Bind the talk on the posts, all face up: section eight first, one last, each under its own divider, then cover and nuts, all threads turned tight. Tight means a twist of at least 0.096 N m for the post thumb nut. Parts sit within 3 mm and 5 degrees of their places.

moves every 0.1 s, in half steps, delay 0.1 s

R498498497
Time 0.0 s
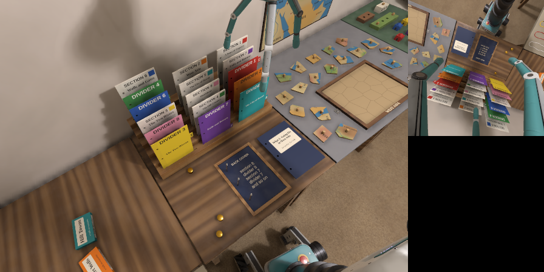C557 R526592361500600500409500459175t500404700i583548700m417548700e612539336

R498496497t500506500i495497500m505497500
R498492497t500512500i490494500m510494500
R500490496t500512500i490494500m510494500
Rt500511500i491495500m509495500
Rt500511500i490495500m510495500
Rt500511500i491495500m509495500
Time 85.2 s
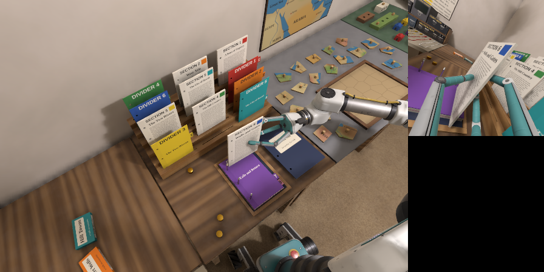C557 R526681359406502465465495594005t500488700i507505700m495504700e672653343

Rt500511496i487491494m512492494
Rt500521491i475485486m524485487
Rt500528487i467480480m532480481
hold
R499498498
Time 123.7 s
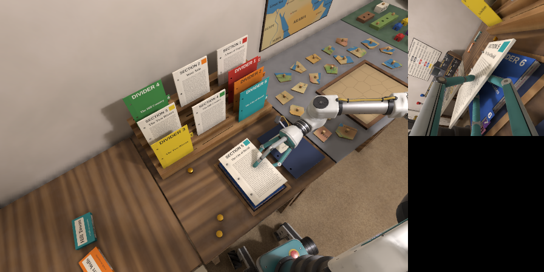C557 R531695339420525445519597518000t500491698i504504699m497503699e669642352

R498508497502500496500
R498518497504500491500
R498526497505500488500
R498526497505502485500t500520492i476485487m525485486
R498520497t500507497i492495496m509495496
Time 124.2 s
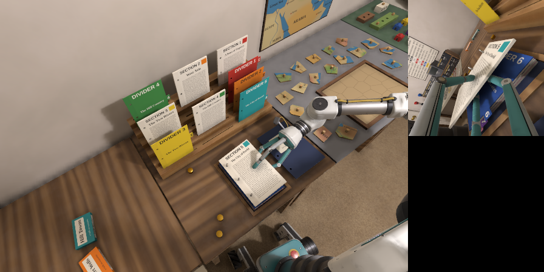C557 R531698339421529446522596519000t500491698i504504699m497503699e668641353

Rt500499500i501500500m499500500
Rt500499500i501500500m499500500
Rt500499500i501500500m499500500
Rt500498500i501500500m498500500
Rt500497500i503501500m497501500
Ri503501499m497501499
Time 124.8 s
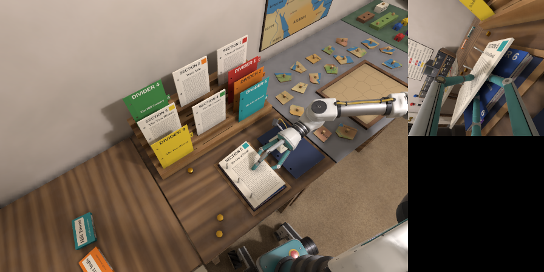C557 R531701339422533447527594520006t500488699i506505700m494505700e668641354

Rt500500499m497501499
Rt500502500
Rt500502500i501500500
Rm500499500
hold
Ri500499500m501499501
hold
Rm501498500
Ri500498500
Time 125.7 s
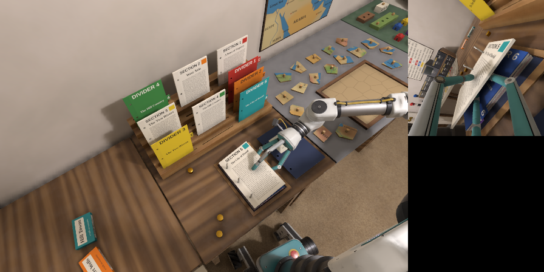C557 R531701339422533447527594520010t500488698i509507699m491507700e668641354

R505498501502500496500t500497501i505501501m495501500
R516496507507500492500t500496501i506501501m494502500
R527496514510502485500i506501500m494502500
R538496522513504479500i504500500m496501500
R546496527514504473500t500499500m499500500e527442503
R548496527516504472500m501499500
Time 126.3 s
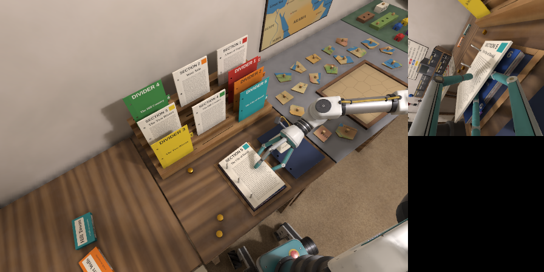C557 R535701341424541449533591524022t500484699i516509700m485509700e671636354

R551490528514502476500i500499500
R553480532511502482500i499499500
R546456531i498499500m501500500
R528426525504500495500i498500500
R511402526513492502500
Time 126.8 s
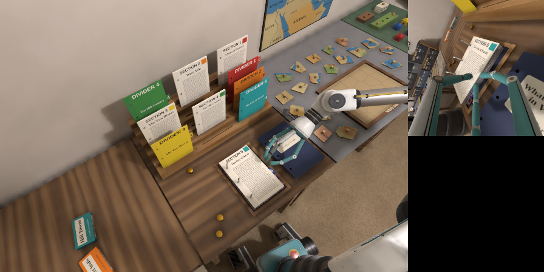C557 R546700349431556455547583531021t500484699i516508700m485508700e677626353

R495392535527482510500i499500500
R488394546542472517500
R485402557552464523500e490468515
R482408561559460526500e488472516
R484410565562458527500
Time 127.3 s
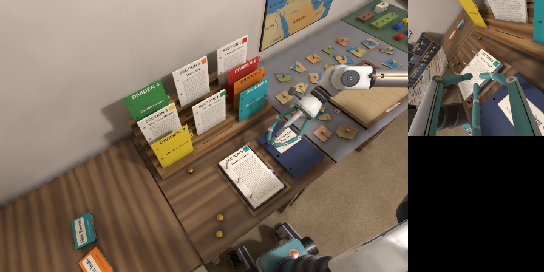C557 R546682356432560458538578549020t500484699i514508700m486508700e678619353

R483412563563458528500
R484412565564458527500
R484412565563458526500
R484414565563460526500
R485422574562460527500
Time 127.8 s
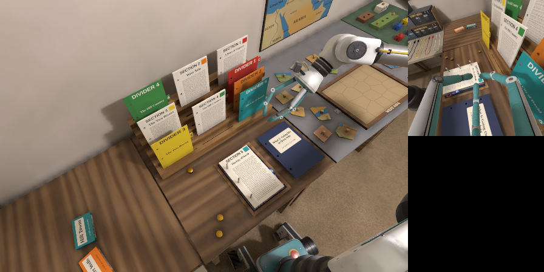C557 R543662372431564466501548588020t500484699i514508700m486508700e675615356

R484436588563460528500
R483458607559460526500
R481482622555464523500e449510532
R483500614546470520500
R485508590534478515500
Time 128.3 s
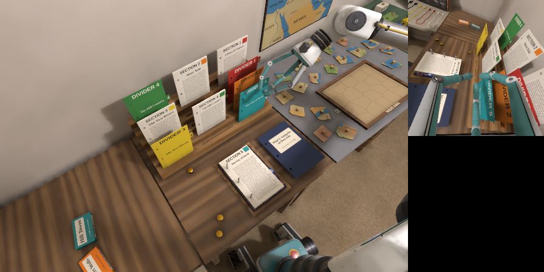C557 R539650392428564473469504595020t500484699i514508700m486508700e667615361

R491506556521488509500
R494502526512494505500
hold
hold
hold
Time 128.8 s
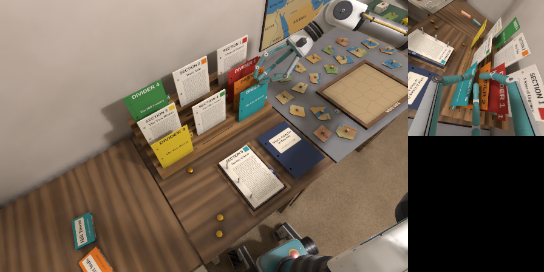C557 R537651405426563476459487590020t500484699i514508700m486508700e662617365

hold
R497510499
R496524500
R495538503
R493542504
R496538500
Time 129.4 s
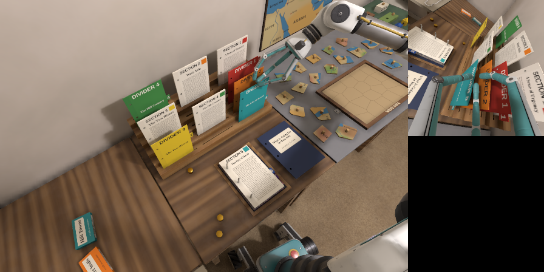C557 R537655406426563476459487590020t500484699i514508700m486508700e661618365

R497530499t500503500i497499500m502498500
R499516498t500505500i495498500m504497500
R499508498t500505500i495498500m504497500
Rt500505500i496497500m505498500
Rt500505500i496497500m505498500
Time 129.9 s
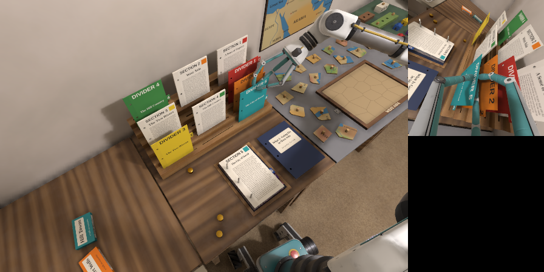C557 R536661406426563476459487590011t500488699i510506700m489506700e660621365

Rt500505500i496497500m505498500
Rt500499500i495497500m504497500
Rt500502499i498499499m502498499
Rt500510496i489494495m510493495
Rt500518493i480489490m519489490
R498492497t500522491i475485487m525486487
R499474498
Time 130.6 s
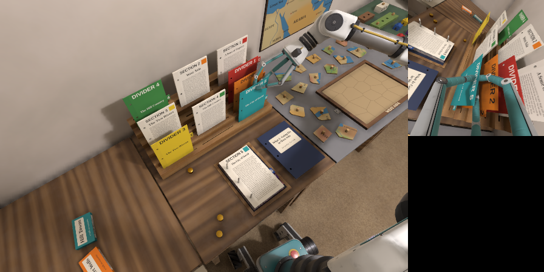C557 R536661406426563476459487590000t500493699i504503699m496503699e660621365

R499446498
R497404495i477486487e499462505
R493378483
R472392447
R449428407
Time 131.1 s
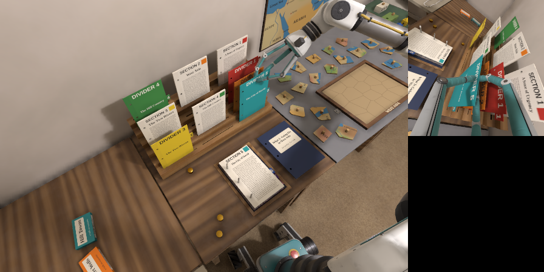C557 R536649406426563476460486590000t500494698i504503699m496503699e660616365

R431470373
R425494359e503498498
R437514352497500499500e507504496
R455528350e514506492
R481540356495500499500e526512485
